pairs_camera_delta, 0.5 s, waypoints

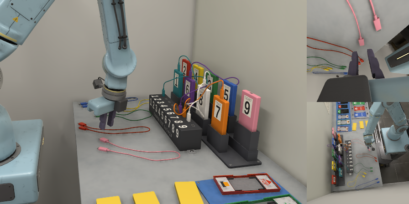R -132 61 930, -20 87 44, -62 23 -75, 21. Base. Camera 1212, 3 -95 -31

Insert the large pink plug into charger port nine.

position x=-6 y=+3 z=+3 rotation rx=+1.1 ry=+1.0 rz=+1.8
